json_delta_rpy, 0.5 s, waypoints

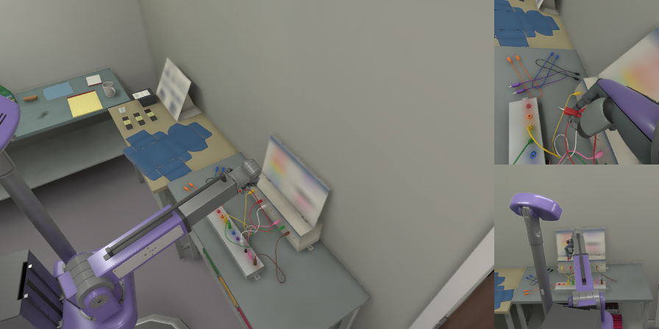R 678 316 231, -30 -9 -95, 51 83 -24, 0, tips 15 39 121, 16 60 122, 7 33 70, -8 28 64, -17 31 56. Base. Camera 400 -661 1392, 21 68 -70, 95 -32 -3

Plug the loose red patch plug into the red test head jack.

{"arm": {"position": {"x": -73.6, "y": 56.0, "z": -2.0}, "rotation": {"roll": -22.2, "pitch": -35.5, "yaw": 8.8}, "grip": 0.01, "thumb": {"thumb_x": 5.9, "thumb_y": 24.1, "thumb_z": -12.3}, "index": {"index_x": 4.3, "index_y": -24.7, "index_z": -9.8}, "middle": {"middle_x": 0.0, "middle_y": -1.1, "middle_z": 1.0}, "ring": {"ring_x": -0.2, "ring_y": 0.1, "ring_z": -1.1}, "little": {"little_x": 0.5, "little_y": -0.3, "little_z": 1.5}}, "base": {"forward": 0.0, "left": 0.1, "turn_left": 0.0}}
